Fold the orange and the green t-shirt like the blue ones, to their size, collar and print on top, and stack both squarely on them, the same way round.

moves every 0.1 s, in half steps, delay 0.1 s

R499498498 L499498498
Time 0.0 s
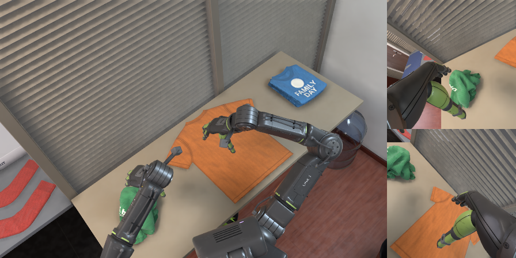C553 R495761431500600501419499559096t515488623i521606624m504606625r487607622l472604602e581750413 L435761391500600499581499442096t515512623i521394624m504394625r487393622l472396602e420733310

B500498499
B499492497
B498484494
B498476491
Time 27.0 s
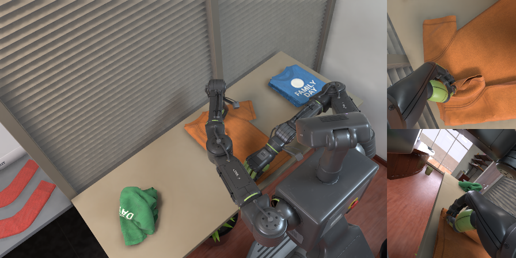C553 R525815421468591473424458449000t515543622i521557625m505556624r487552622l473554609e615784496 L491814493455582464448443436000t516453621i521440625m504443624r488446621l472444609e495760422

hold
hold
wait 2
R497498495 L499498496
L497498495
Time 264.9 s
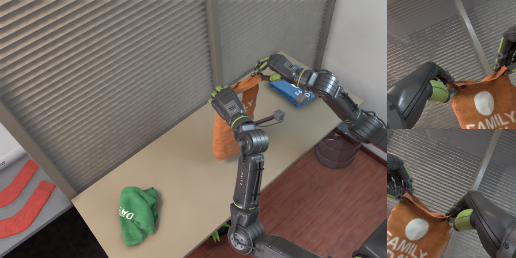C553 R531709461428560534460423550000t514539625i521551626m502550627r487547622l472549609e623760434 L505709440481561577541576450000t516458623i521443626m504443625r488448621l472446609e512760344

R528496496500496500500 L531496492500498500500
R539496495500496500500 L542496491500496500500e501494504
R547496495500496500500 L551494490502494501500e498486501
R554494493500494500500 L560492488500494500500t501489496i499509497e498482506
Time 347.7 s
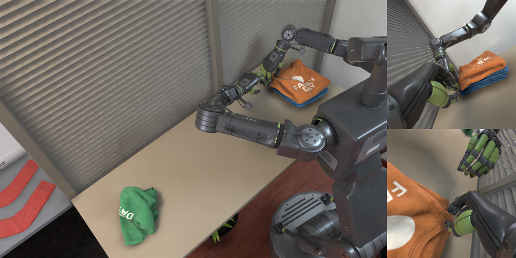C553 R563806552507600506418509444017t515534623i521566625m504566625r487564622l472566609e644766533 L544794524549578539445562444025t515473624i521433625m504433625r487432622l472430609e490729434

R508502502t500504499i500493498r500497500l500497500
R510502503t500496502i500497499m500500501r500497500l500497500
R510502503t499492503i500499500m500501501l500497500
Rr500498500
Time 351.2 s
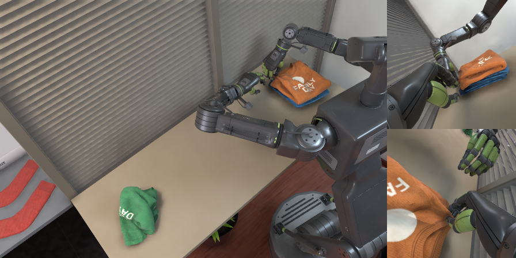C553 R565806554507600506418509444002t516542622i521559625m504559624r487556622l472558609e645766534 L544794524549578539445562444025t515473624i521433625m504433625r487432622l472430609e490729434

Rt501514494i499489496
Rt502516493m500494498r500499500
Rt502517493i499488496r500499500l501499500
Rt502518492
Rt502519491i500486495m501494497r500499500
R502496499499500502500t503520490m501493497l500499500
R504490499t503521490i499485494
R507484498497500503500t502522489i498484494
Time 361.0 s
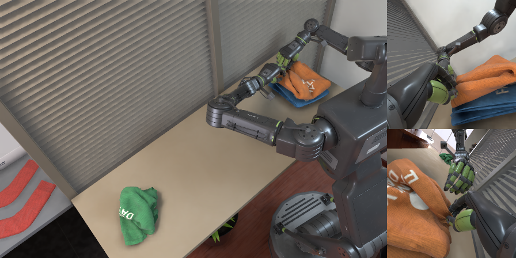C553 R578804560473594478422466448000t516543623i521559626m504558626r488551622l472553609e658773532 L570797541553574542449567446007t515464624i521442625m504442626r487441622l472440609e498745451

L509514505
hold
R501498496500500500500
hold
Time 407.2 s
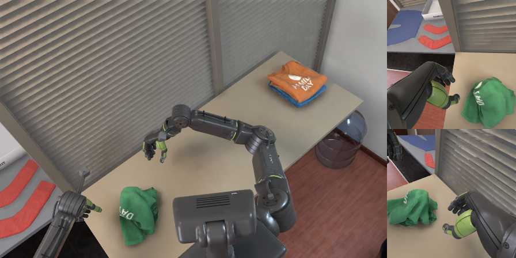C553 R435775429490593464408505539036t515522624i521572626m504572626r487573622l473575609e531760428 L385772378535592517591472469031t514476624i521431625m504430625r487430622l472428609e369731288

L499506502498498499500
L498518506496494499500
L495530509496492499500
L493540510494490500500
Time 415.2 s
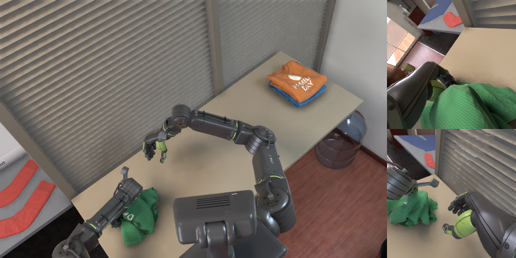C553 R435774429490593464408505539036t515522624i521572626m504572626r487573622l473575609e531760428 L393818390504600501597495523000t517455622i521441625m504446624r487447622l472446609e384749329

R502492499498502501500 L502496499501504498500t501480490i499517494r500501500
R505494497t500499500 L502490499
R505494497497502503500 L501482498500504500500t501479490
R505492495497502503500 L501478498500506500500l500501500
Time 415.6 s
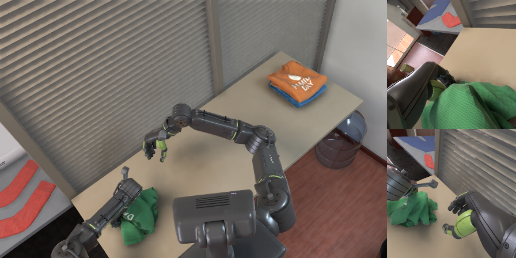C553 R435774429489592464409505540036t515522624i521572626m504572626r487573622l473575609e532760428 L393818391505600501598495521000t518455622i522442626m504446624r487448622l472446609e384748328

R507492496495504503500 L503476497500506500500i498517493m501506498r500501500
R507492498495504505500i500501500m500501500r500501500l499501500 L503472497500506500500t501479489
R507492498495504505500 L502468499500508500500
R509490498495504505500t500499500 L504462499500508500500t501478489i499518493l500501500
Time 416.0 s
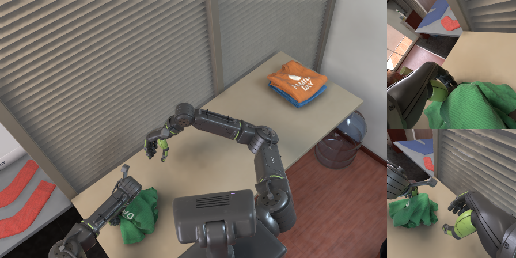C553 R437772429485591461409504542037t515521624i521573626m504573626r487573622l473575609e534761428 L394812391505600501598495517000t517454622i521441626m504447624r487449622l472447609e383746327

R509488496494506507500 L504458499501510498500
R511488497492506506500t500499500m500501500r500501500l500501500 L505454497502512499500
R511486497492506506500 L505450497504512501500r500501500e494468492
R511486497491506508500t500499500i500501500 L507446498507514504500m500506497
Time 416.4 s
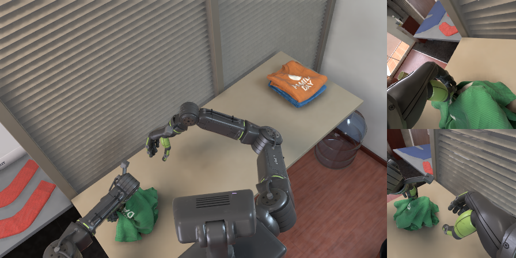C553 R438770429480589458411502545038t515520624i521573626m504573626r487574622l472576609e538762428 L395805391506600501599494510000t517454622i520441626m504447624r487449622l472448609e381741326

R511486497491506508500 L509444496513518506500
R511488497490506507500t500499500r500501500l500501500 L509442496517520507500
R511486497491506508500 L509438496519520507500
R511486497491506508500t500499500i500501499m500501499 L510438495519520507500
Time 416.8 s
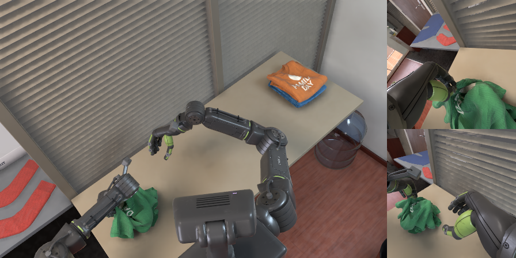C553 R440768429473584452413500550040t515519624i521574626m504574626r487575622l472577609e542763427 L396792391503600509600498496000t517454622i520441626m504447624r487450622l472448609e379735322

R511486497491506508500 L512436495519520505500e488470470
R511486497490506505500t500499500i500501500m500501500r500501500l500501500 L511436497519520507500e491470473
R511488497490506505500 L511436497519518507500e490474470
R511488497491508508500t500499500i500501500 L512436495519518507500e490478470
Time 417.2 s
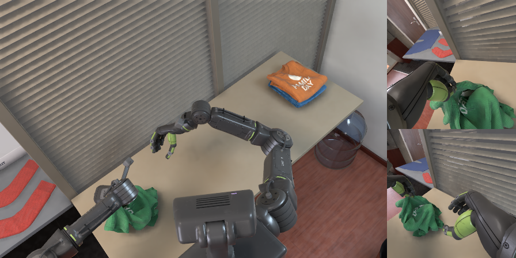C553 R443765428466579448416499554041t515519624i521575625m504575625r487576622l472578609e546764426 L398779391500597523598505481000t517454622i520441626m504447624r487450622l472448609e376728315

R511486497491506508500m500501500 L512432495521520508500e490478468
R511486497491506508500t500499500r500501500l500501500 L512434495519520507500e491480466
R511486497491506508500 L511434497519520505500e493482467
R511488497492506506500t500499500i500501500 L511434497519520507500e493484467
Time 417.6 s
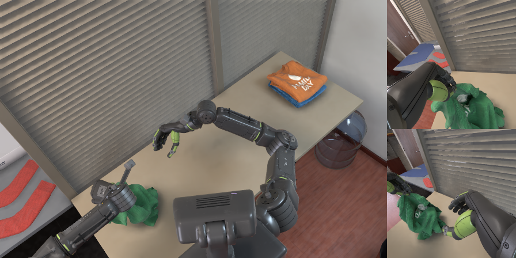C553 R445762428459573445418497558043t515518624i521576625m504576625r487576622l472578609e551764425 L401765391499593537594513469000t517454622i520441626m504447624r487450622l472448609e374723308

R513488498490506505500 L511434497519520507500e495484467
R511486497490506507500m500501500r500501500l500501500 L511436497517518507500
R511486497491508508500 L513434499516516509500
R511486497491508508500t500499500i500501500 L511434499514516508500
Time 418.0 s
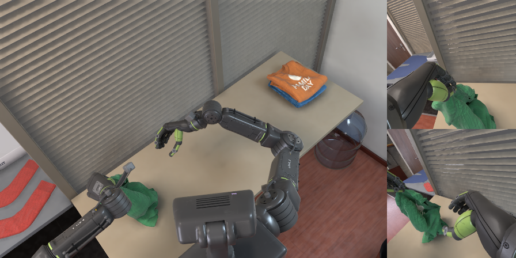C553 R447760428452566442421497562044t515517624i521577625m504577625r487577622l473579609e555765424 L403751392501587549588523458000t517454622i519441626m504447624r487450622l472448609e373720301

R514488496491506508500 L513434499512516508500
R511488497491506508500t500499500m500501500r500501500l500501500 L511436499512514508500e501480482
R511488497492506506500 L511434499512514510500i500519492
R511486497491506508500t500499500 L510434501512516510500
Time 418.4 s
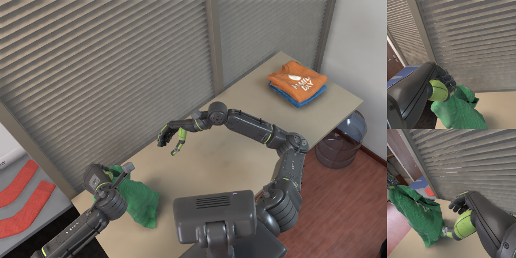C553 R449757428446560441425497566046t515516624i521578625m504578625r487578622l473580609e559765422 L406737393502582557581533451000t517454622i519441626m504447624r487450622l472448609e373716297

R511488497490506507500 L512434501512516508500
R512486495490506507500t500499500i500501500m500501500r500501500l500501500 L513434499512516508500
R512486495492506506500 L511434499512516508500e502486484
R511488497492506506500t501499500 L510434501512514508500e504484487
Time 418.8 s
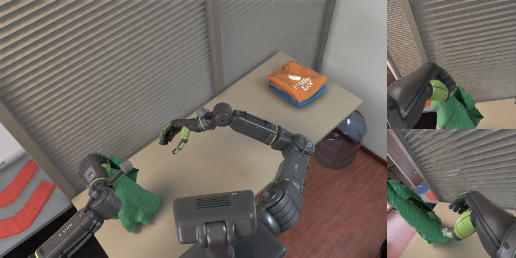C553 R451754427440552440428497570047t514516624i521578625m504578625r487579622l473581609e564765420 L409723394504577564572542445000t517453622i518441626m504447624r487450622l472448609e373713294

R511488497491506508500 L512434501514514510500e503486490
R511488497491506508500t500499500i500501500 L512436501512514510500
R511488497492506506500t500499500 L510440501510514507500
R509490496492506506500t500499500m500501500r500501500l500501500 L511446499511512505500
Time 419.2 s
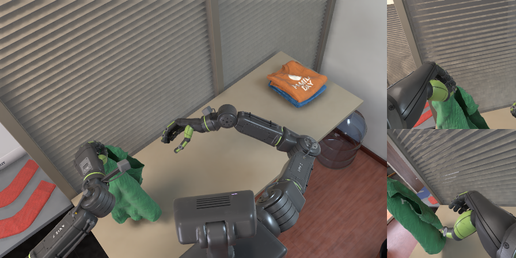C553 R454752427434545440432498573049t515515624i521579625m504579625r487579622l473581609e568765418 L411709395506571570563552442000t517453622i518441626m504447624r487450622l472448609e374710291

R507490496494504507500 L509448498511512505500
R507490496495504505500 L508454500509510507500
R507490496495504505500 L506458500509508507500
R507492498495504503500t500499500i500501500 L506466500507508504500
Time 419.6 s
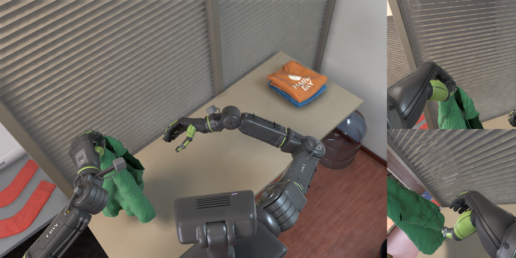C553 R455750427430539440435499576050t515514624i521579625m504580625r487580622l473582609e571764416 L413698396509567574555558440000t517453622i518441626m504447624r487450622l472448609e375708291

R505494497497502503500 L504470499505508504500
R503494497497502503500 L504474499505506504500e503492497
R503496497 L505480497
R503496497498502501500 L503484497504502501500
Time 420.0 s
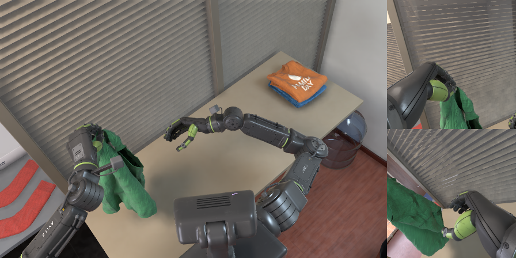C553 R456749427428536440436499577051t515514624i521580625m504580625r487580622l473582609e573764415 L414692397511564576550562440000t517453622i518441626m504447624r487450622l472448609e375707291

L501488496
R501496496 L501494498502502501500
hold
L499498496
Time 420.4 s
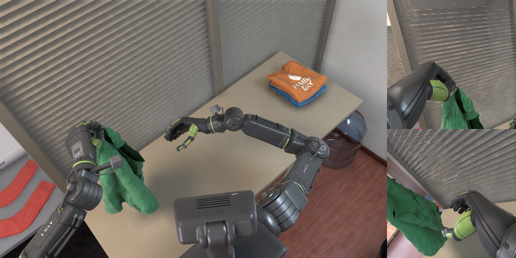C553 R457748427427534441437500578051t515513624i521580625m504580625r487580622l473582609e574764415 L415689397512562577549564441000t517453622i518441626m504447624r487450622l472448609e375707291

hold
hold
L501498496
hold
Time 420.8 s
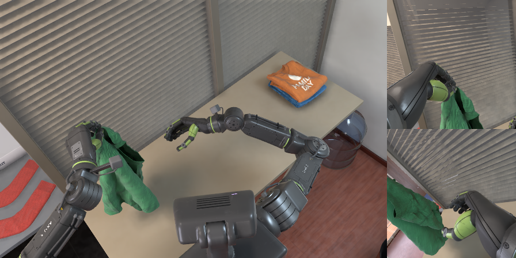C553 R457748427427534441437500578051t515513624i521580625m504580625r487580622l473582609e574764415 L415689397512562577548564441000t517453622i518441626m504447624r487450622l472448609e375707291

hold
hold
hold
hold
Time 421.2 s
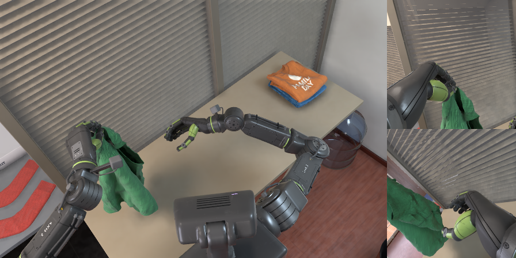C553 R457748427427534441437500578051t515513624i521580625m504580625r487580622l473582609e574764415 L415689397512562577548564441000t517453622i518441626m504447624r487450622l472448609e375707291

hold
hold
hold
hold
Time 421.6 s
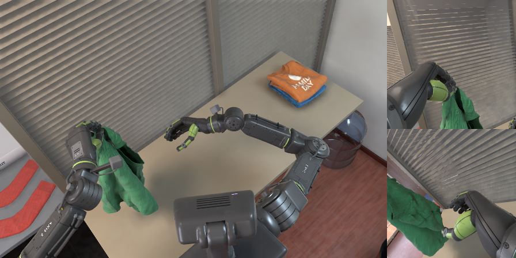C553 R457748427427534441437500578051t515513624i521580625m504580625r487580622l473582609e574764415 L415689397512562577548564441000t517453622i518441626m504447624r487450622l472448609e375707291

hold
hold
hold
hold
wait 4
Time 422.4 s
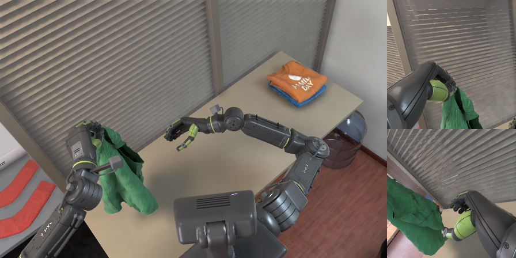C553 R457748427427534441437500578051t515513624i521580625m504580625r487580622l473582609e574764415 L415689397512562577548564441000t517453622i518441626m504447624r487450622l472448609e375707291

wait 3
R499498498
L499498498500498500500
R497496497 L497498497498494499500
R495496496499502502500 L497496497498492499500
R490496497499504502500 L496496499500492500500
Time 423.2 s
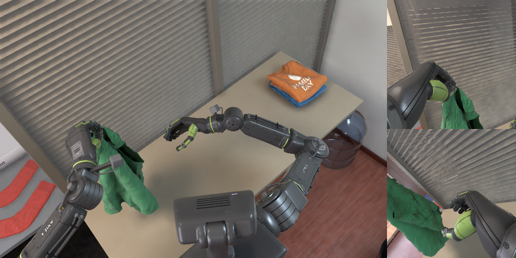C553 R456748427427534441437500578051t515513624i521580625m504580625r487580622l473582609e573764415 L414689397511563577550564441000t517453622i518441626m504447624r487450622l472448609e376706291

R488496497499504502500t500502500i499500500 L494496500501490498500
R487494496499504502500t500501500 L492496500501486498500
R485494496499504502500t500501500r500499500l500499500 L489496501501482498500
R483494495499506502500i500499500m500499500 L489496501499480498500
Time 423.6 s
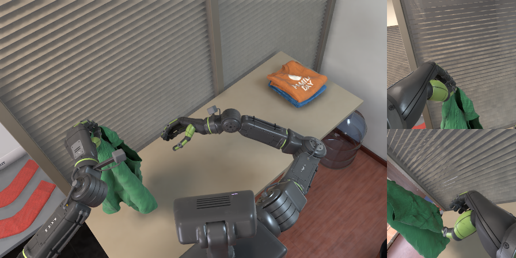C553 R453747427425533443440500580050t515514624i521580625m504580625r487580622l473582609e572765416 L412689398504563578556563446000t517453622i518441626m504447624r487450622l472448609e377705293

R480494496497506503500t500501500i501500500m501500500l500499500 L487496501499478498500
R476494495497506503500t500505500i500498500m500499500 L487496502498476499500
R476494497499508504500t500501500i500500501r500499500l500499500 L484494504499474498500
R474492495499508504500t500504500i500497500m500498500 L484494504499474498500
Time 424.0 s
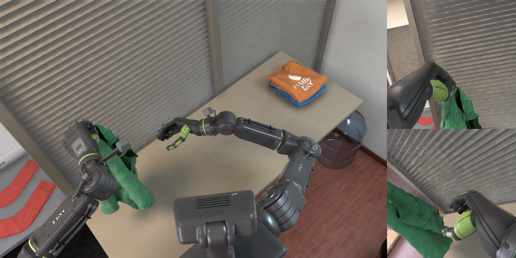C553 R448746427421530446443500582047t515517624i521579625m504579625r487579622l473581609e568766417 L409688399491564576565562456000t517453622i518441626m504447624r487450622l472448609e379701297

R474492495499508504500t500499500i500499500m501500500r500499500l500499500e477506508 L484496504499472498500e522474525
R474492495497508503500t500504500i500497500m500499500 L484496504499472498500e524472526
R474492497497508503500t499500500i500499500r500499500l500498500 L484494504499472498500
R474494497499508504500t500499500m500498500 L484494504499474498500
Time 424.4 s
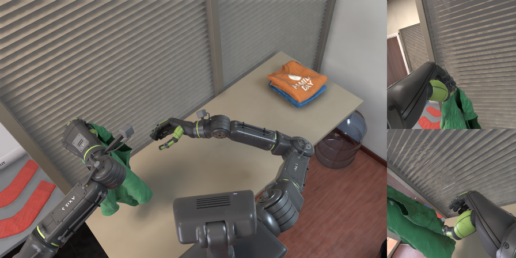C553 R443745427417527450448500586044t515519624i521577626m504578625r487578622l473580609e563768419 L405688400477565573574560470000t517453622i518441626m504447624r487450622l472448609e384695303

R474494495499508504500t500499500i500499500m500499500r500498500 L484496504499474498500
R476492495497506503500m500499500 L486496504499476498500
R478492496497506503500 L486496504499476498500
R483494495499506502500m500499500 L487496502501480498500
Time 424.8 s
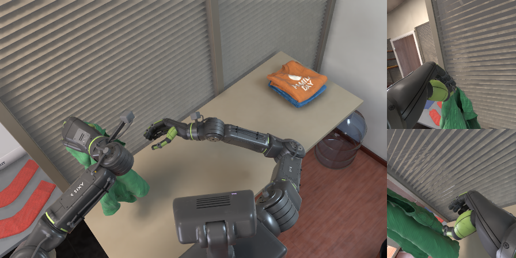C553 R437744427414524454453500588043t515518624i521576625m504577625r487577622l473579609e556772420 L401687402465566566580558484000t517453622i518441626m504447624r487450622l472448609e389692309

R485494496499506502500i500499500l500499500 L489496501500482500500
R485494496499504502500m500499500 L490496499500484500500
R487496496499502502500 L492496500501486498500
R491496495499502502500 L494498500499490498500
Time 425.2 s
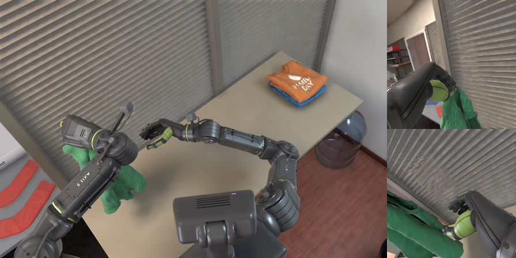C553 R433743427412522457456500590042t515518624i521575625m504576625r487576622l473578609e551774420 L398687403457567561582557494000t517453622i518441626m504448624r487450622l472448609e392690313

R493496496499504502500 L496498499498492499500
Ri500501500 L499498498
R497498495 L497496497500498500500
hold
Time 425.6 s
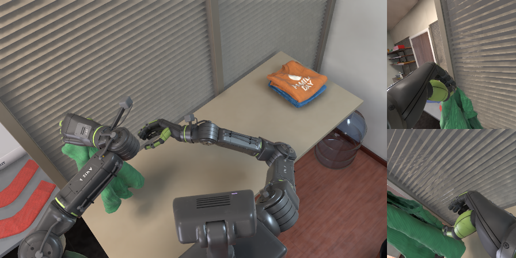C553 R432743427411521459458500591042t515518624i521575625m504575625r487576622l473578609e549776420 L398687403455567558582557498000t517453622i518441626m504448624r487450622l472448609e394689316

L499498496
hold
hold
hold
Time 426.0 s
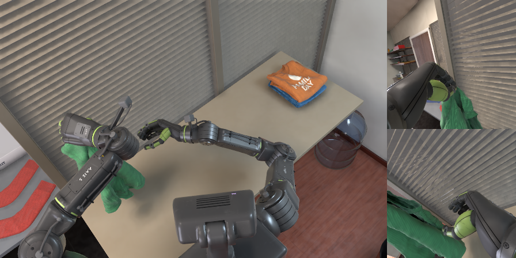C553 R432743427411521459458500591043t515518624i521576626m504575625r487576622l473578609e549776420 L397687403455568558582557498000t517453622i518441626m504448624r487450622l472448609e394689316

hold
hold
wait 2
R495498496
R490500497
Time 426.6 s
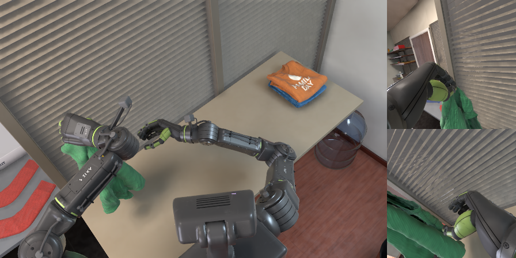C553 R432743427411521459458500591043t515518624i521576626m504575625r487576622l473578609e549776420 L397687403455568558582557498000t517453622i518441626m504448624r487450622l472448609e394689316

R483504495499500502500
R474506495
R464508494499500502500
R459510492499500504500
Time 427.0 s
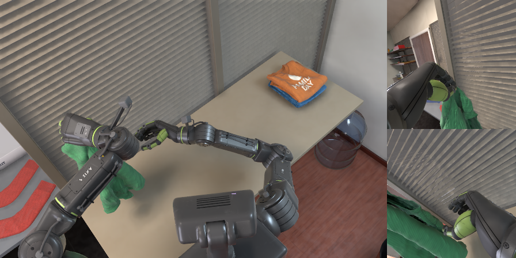C553 R428744427411520458458500591043t515518624i521576626m504575625r487576622l473578609e545778420 L397687403455568558582557498000t517453622i518441626m504448624r487450622l472448609e394689316

R457510492497500503500
R457510490497500503500
R461508485499500504500
R463508483498500506500
